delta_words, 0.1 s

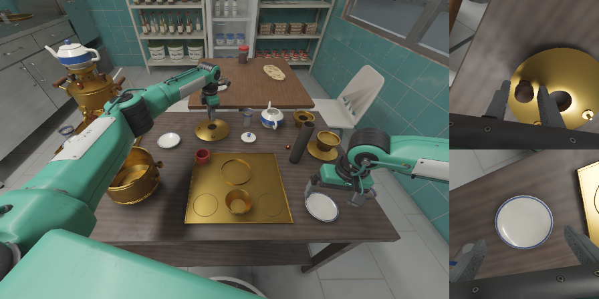R 311 488 272, 0 100 0, -98 0 18, 110. L -65 510 718, -2 100 1, 39 1 -92, 38. Base. Head 15 46. Camera 1274, 0 72 69, 100 0 0

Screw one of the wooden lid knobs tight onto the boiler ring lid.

L right 0 ccw 16 close 26 B500500500
